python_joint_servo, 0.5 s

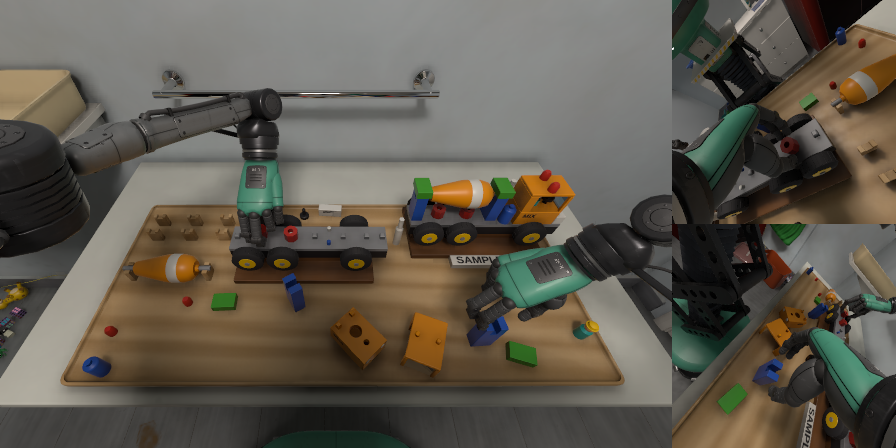R joints 99 89 -113 123 115 -58 -76, 321 -256 847, -1 -1 -100, -8 100 -1, 54, tips 15 12 124, 24 81 125, 6 81 126, -10 40 66, -21 39 59. L joints 88 19 -97 53 110 -108 -145, 501 147 839, -1 1 -100, 100 0 -1, 32, tips 15 -23 125, 24 -70 125, 6 -70 125, -10 -40 64, -22 -39 58. Torso joints 244. Base. Head 0 43. Camera 136 -1 1291, 64 0 -77, 0 -100 0
right.servo_j([1.722, 1.559, -1.978, 2.144, 2.010, -1.006, -1.320])
right.gripper.move(0.054)
right.move_thumb(0.015, 0.012, 0.124)
right.move_index(0.024, 0.081, 0.125)
right.move_middle(0.006, 0.081, 0.126)
right.move_ring(-0.010, 0.040, 0.066)
right.move_little(-0.021, 0.039, 0.059)
left.servo_j([1.531, 0.325, -1.700, 0.916, 1.915, -1.880, -2.525])
left.gripper.move(0.032)
left.move_thumb(0.015, -0.023, 0.125)
left.move_index(0.024, -0.070, 0.125)
left.move_middle(0.006, -0.070, 0.125)
left.move_ring(-0.010, -0.040, 0.064)
left.move_little(-0.022, -0.039, 0.058)
torso.move(0.244)
base.move(0.000, 0.000, 0.000)
head.move(0.001, 0.751)

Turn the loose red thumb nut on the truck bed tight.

right.servo_j([1.723, 1.560, -1.977, 2.145, 2.010, -1.007, -1.320])
right.move_middle(0.006, 0.081, 0.125)
right.move_ring(-0.010, 0.040, 0.065)
left.servo_j([1.477, 0.696, -1.600, 1.275, 2.109, -1.346, -1.604])
left.move_index(0.024, -0.069, 0.125)
left.move_middle(0.006, -0.071, 0.125)
left.move_ring(-0.010, -0.040, 0.066)
left.move_little(-0.022, -0.039, 0.059)
head.move(0.002, 0.751)
